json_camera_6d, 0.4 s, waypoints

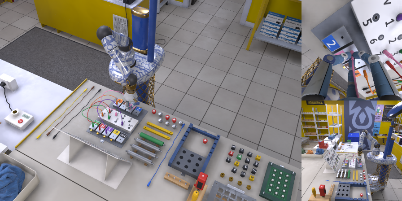R -143 42 1997, -9 69 72, -99 -3 -10, 6, tips 0 -10 146, 10 6 145, -10 6 145. Base. Camera 2382, 4 -69 -72
{"arm": {"position": [-0.143, 0.042, 1.997], "rotation": [0.053, 0.724, -0.688, -0.994, -0.025, -0.103], "gripper": 0.006, "thumb": [0.000, -0.010, 0.146], "index": [0.010, 0.006, 0.145], "middle": [-0.010, 0.006, 0.145]}, "base": [0.000, 0.000, 0.000]}

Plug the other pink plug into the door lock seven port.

{"arm": {"position": [-0.143, 0.043, 1.997], "rotation": [0.052, 0.727, -0.684, -0.994, -0.027, -0.104], "gripper": 0.006, "thumb": [0.000, -0.011, 0.146], "index": [0.011, 0.006, 0.145], "middle": [-0.011, 0.006, 0.145]}, "base": [0.000, 0.000, 0.000]}
